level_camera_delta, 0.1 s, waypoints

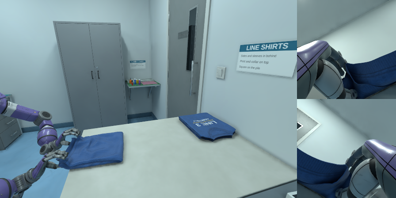R -429 492 586, 97 10 23, 10 -99 3, 40, tips 15 19 124, 21 74 125, 4 74 125, -13 74 122. L -459 491 772, 99 10 7, -10 100 0, 39, tips 15 -20 124, 21 -74 125, 4 -74 125, -12 -74 121. Base. Camera 1334, -1 30 95, 100 2 0

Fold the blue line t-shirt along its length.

R508498500496500515501t500500500i500500500m500501500r500501499 L508498502498500516501t500500500i500500500m500500499r500500500 B499500500
